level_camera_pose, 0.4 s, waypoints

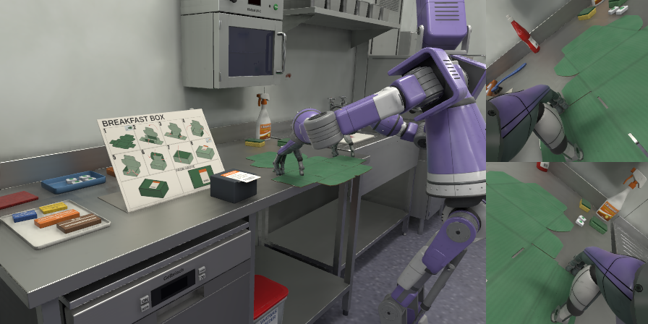R 481 422 1761, 12 99 -11, -74 16 65, 78, tips 15 0 125, 21 93 126, 4 93 125, -12 94 121. L 196 422 1450, 13 99 -11, 74 -17 -66, 79, tips 15 0 124, 21 -94 125, 4 -94 125, -12 -94 122. Base. Camera 1344, 0 26 97, 100 -1 0
R620606690512599489426516565078t500500500i500500500m500500500r500500500 L549605613513599489574483434079t500500500i500500500m500500500r500500500 B500500500

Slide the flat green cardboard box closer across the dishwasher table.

R618602691502600493419506559077t500500499 L553601614511599490566485427078m500501500
